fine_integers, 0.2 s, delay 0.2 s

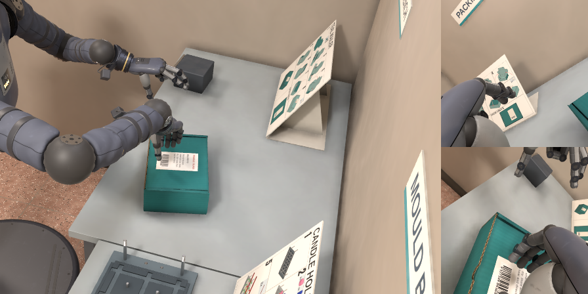R 520 -66 878, 6 0 -100, 23 97 2, 40, tips 15 19 124, 21 75 125, 4 75 126, -13 75 122, -27 78 110. L 541 136 932, 57 -8 -82, -81 12 -57, 96, tips 15 13 123, 24 -105 124, 6 -106 125, -10 -41 66, -22 -39 59. Base. Camera 467 -1247 1838, 14 77 -62, 99 -9 11
52032,-6629,87795,3578,30633,167,4038,1489,1947,12443,2068,7487,12523,412,7483,12570,-1287,7526,12218,-2731,7751,10978,54065,13558,93161,-17500,20175,-6348,9600,1487,1260,12285,2412,-10534,12428,605,-10606,12549,-1031,-4065,6554,-2183,-3866,5923,0,0,0

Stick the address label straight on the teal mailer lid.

52479,-11707,90658,3582,30636,152,9600,1484,-1173,12279,2072,10498,12423,408,10638,12489,-1215,10723,12135,-2755,10417,10290,53962,13534,93186,-17496,20170,-6349,9600,1484,1271,12307,2408,-10531,12430,602,-10624,12547,-1035,-4071,6537,-2113,-3883,5889,1,0,1
